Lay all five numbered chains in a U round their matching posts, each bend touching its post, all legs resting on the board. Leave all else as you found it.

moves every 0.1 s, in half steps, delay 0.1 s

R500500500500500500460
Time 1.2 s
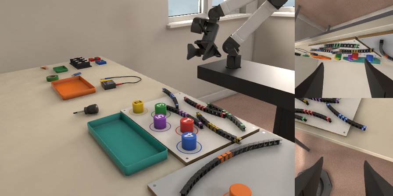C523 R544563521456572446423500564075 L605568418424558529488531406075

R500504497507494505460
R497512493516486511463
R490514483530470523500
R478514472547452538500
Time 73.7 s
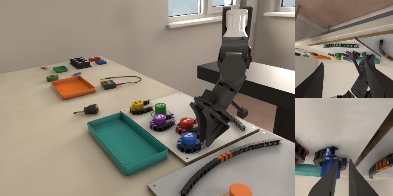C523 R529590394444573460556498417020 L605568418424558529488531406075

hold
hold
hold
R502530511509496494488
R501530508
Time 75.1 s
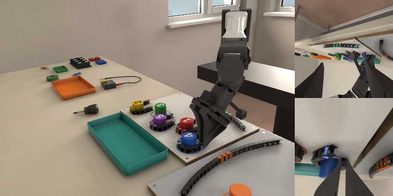C523 R530590393444572459556497418010 L605568418424558529488531406075

R521462498488506506500
R526462501
R528464505489502505500
R525462503
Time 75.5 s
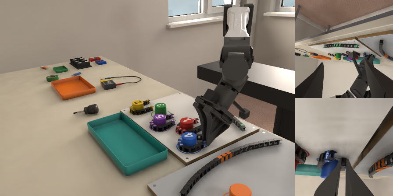C523 R532590395443572460555497417010 L605568418424558529488531406075

R517460500
hold
hold
hold
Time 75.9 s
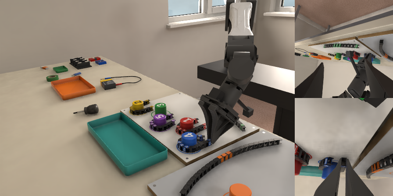C523 R535590397444572459556497417010 L605568418424558529488531406075

R490462493489504505540
R482464497489504505540
R478462497489504505540
R478458497488502504524
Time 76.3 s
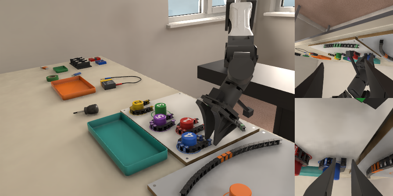C523 R535590397444572460556497417040 L605568418424558529488531406075

R485466507493502503500
R492470514496500499500
R500460517497500498500
R505448518497498493500
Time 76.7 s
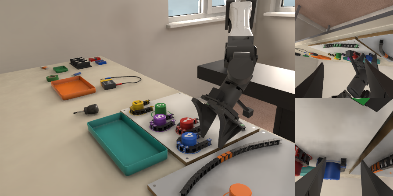C523 R534590398443572460555497417064 L605568418424558529488531406075

R504442522502500490500
R502442536511500481500
R501452554525498468500
R499454565533496460500
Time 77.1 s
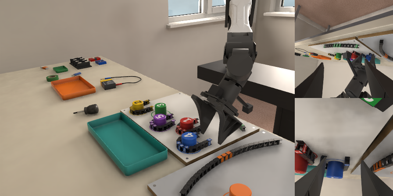C523 R535588401446575462556498417064 L605568418424558529488531406075

R500450556529494459500
R507476553528494463500
R523522558533492467500
hold
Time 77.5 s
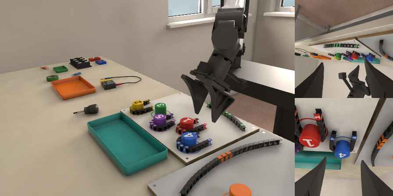C523 R530571403454580462555492417064 L605568418424558529488531406075

R532554545
hold
R517516514509492491461
R511474488493486503500
